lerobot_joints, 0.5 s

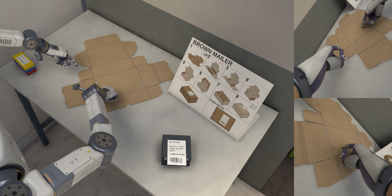R joints 63 -12 -93 56 36 -51 56, 559 222 9, 1 3 -100, 87 49 2, 0, tips 32 78 94, 29 111 121, 6 40 64, -10 38 59, -22 38 54. L joints -7 90 -18 101 88 -28 -5, 471 484 92, 1 1 -100, -97 25 -1, 0, tips 33 -78 94, 29 -110 121, 5 -40 64, -10 -38 59, -22 -38 55. Torso joints 727. Base. Camera 190 -648 1219, 36 51 -79, 82 -57 0
{"right_j1.pos": 62.8, "right_j2.pos": -12.1, "right_j3.pos": -93.4, "right_j4.pos": 55.8, "right_j5.pos": 35.7, "right_j6.pos": -51.3, "right_j7.pos": 56.0, "right_grip.pos": 0, "right_thumb_x.pos": 32.3, "right_thumb_y.pos": 78.0, "right_thumb_z.pos": 94.1, "right_index_x.pos": 28.8, "right_index_y.pos": 110.6, "right_index_z.pos": 121.0, "right_middle_x.pos": 5.7, "right_middle_y.pos": 40.1, "right_middle_z.pos": 64.0, "right_ring_x.pos": -9.5, "right_ring_y.pos": 37.7, "right_ring_z.pos": 58.7, "right_little_x.pos": -21.9, "right_little_y.pos": 37.8, "right_little_z.pos": 54.3, "left_j1.pos": -6.8, "left_j2.pos": 90.1, "left_j3.pos": -18.4, "left_j4.pos": 100.8, "left_j5.pos": 88.0, "left_j6.pos": -28.1, "left_j7.pos": -5.1, "left_grip.pos": 0, "left_thumb_x.pos": 33.0, "left_thumb_y.pos": -77.7, "left_thumb_z.pos": 94.4, "left_index_x.pos": 28.6, "left_index_y.pos": -110.0, "left_index_z.pos": 121.0, "left_middle_x.pos": 5.0, "left_middle_y.pos": -39.8, "left_middle_z.pos": 64.2, "left_ring_x.pos": -9.9, "left_ring_y.pos": -38.0, "left_ring_z.pos": 58.8, "left_little_x.pos": -21.6, "left_little_y.pos": -37.9, "left_little_z.pos": 55.0, "t1.pos": 726.9, "forward.pos": 0.0, "left.pos": 0.0, "turn_left.pos": 0.0}

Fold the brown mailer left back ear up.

{"right_j1.pos": 62.1, "right_j2.pos": -15.0, "right_j3.pos": -93.8, "right_j4.pos": 49.3, "right_j5.pos": 42.2, "right_j6.pos": -52.3, "right_j7.pos": 49.2, "right_grip.pos": 0, "right_thumb_x.pos": 33.1, "right_thumb_y.pos": 77.8, "right_thumb_z.pos": 94.1, "right_index_x.pos": 27.9, "right_index_y.pos": 77.8, "right_index_z.pos": 126.0, "right_middle_x.pos": 5.7, "right_middle_y.pos": 40.1, "right_middle_z.pos": 63.9, "right_ring_x.pos": -9.6, "right_ring_y.pos": 37.7, "right_ring_z.pos": 58.5, "right_little_x.pos": -21.5, "right_little_y.pos": 37.3, "right_little_z.pos": 55.1, "left_j1.pos": -4.4, "left_j2.pos": 78.3, "left_j3.pos": -23.4, "left_j4.pos": 93.7, "left_j5.pos": 82.5, "left_j6.pos": -26.9, "left_j7.pos": -10.9, "left_grip.pos": 0, "left_thumb_x.pos": 33.0, "left_thumb_y.pos": -77.7, "left_thumb_z.pos": 94.4, "left_index_x.pos": 28.3, "left_index_y.pos": -109.5, "left_index_z.pos": 121.6, "left_middle_x.pos": 4.9, "left_middle_y.pos": -39.8, "left_middle_z.pos": 64.1, "left_ring_x.pos": -9.9, "left_ring_y.pos": -38.0, "left_ring_z.pos": 58.7, "left_little_x.pos": -21.4, "left_little_y.pos": -37.3, "left_little_z.pos": 55.1, "t1.pos": 725.5, "forward.pos": 0.0, "left.pos": 0.0, "turn_left.pos": 0.0}
